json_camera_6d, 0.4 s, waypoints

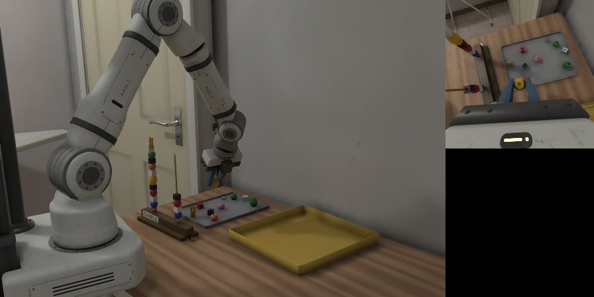R -25 97 1541, -23 71 66, 88 -14 46, 24. Base. Camera 614, -3 -97 -24
{"arm": {"position": [-0.025, 0.097, 1.541], "rotation": [-0.420, -0.685, 0.595, 0.878, -0.142, 0.457], "gripper": 0.024}, "base": [0.000, 0.000, 0.000]}

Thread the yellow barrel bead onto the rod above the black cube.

{"arm": {"position": [-0.068, 0.039, 1.474], "rotation": [-0.527, -0.666, 0.529, 0.795, -0.166, 0.583], "gripper": 0.021}, "base": [0.000, 0.000, 0.000]}
